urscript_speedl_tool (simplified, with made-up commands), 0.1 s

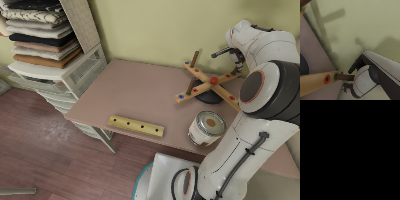R 553 410 610, 61 78 -14, 25 -2 97, 23, tips 21 35 177, 22 98 179, 9 62 96, -14 60 85, -31 57 77. Camera 558, 0 78 63, 100 0 0

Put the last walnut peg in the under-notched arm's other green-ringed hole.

speedl(in_tool([0.002, -0.004, 0.000, 0.00, 0.00, 0.00]), a=5)
rq_move(210)
set_thumb([0.000, 0.000, 0.000])
set_index([0.000, 0.000, 0.000])
set_middle([-0.005, -0.002, 0.041])
set_ring([0.000, 0.008, 0.022])
set_little([0.003, -0.021, 0.024])
